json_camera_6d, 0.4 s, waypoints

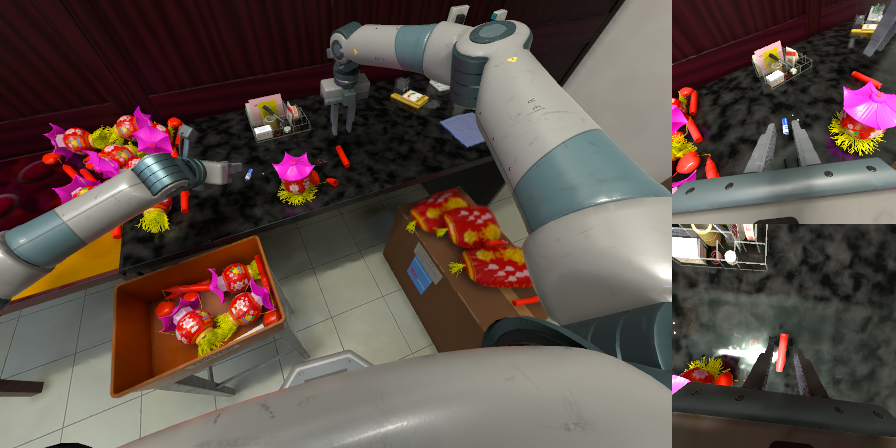R 18 -313 830, -4 44 90, 95 -26 17, 38. L -301 -166 730, 12 -29 95, 99 13 -9, 30. Camera 613, 0 -57 -82
{"right": {"position": [0.018, -0.313, 0.830], "rotation": [-0.305, -0.861, 0.407, 0.951, -0.255, 0.173], "gripper": 0.038}, "left": {"position": [-0.301, -0.166, 0.730], "rotation": [0.101, -0.949, -0.300, 0.987, 0.132, -0.087], "gripper": 0.030}}

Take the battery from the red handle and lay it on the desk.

{"right": {"position": [0.018, -0.314, 0.830], "rotation": [-0.305, -0.861, 0.407, 0.951, -0.255, 0.174], "gripper": 0.038}, "left": {"position": [-0.302, -0.165, 0.723], "rotation": [0.101, -0.950, -0.297, 0.987, 0.133, -0.087], "gripper": 0.030}}
